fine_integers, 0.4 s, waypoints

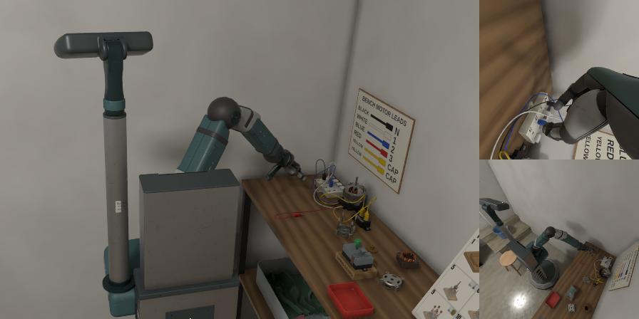R 412 -567 100, -14 -75 -64, 98 -19 0, 14, tips 15 26 124, 15 67 125, 6 43 75. Base. Camera -1204 262 943, 86 -30 -40, -30 -95 7
41222,-56652,10040,18838,15563,-8741,1417,1475,2595,12413,1531,6685,12544,585,4339,7461,0,0,0

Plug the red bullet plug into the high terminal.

41212,-56616,10074,18840,15551,-8746,1429,1459,2620,12454,1509,6735,12549,573,4330,7460,-11369,-461,851
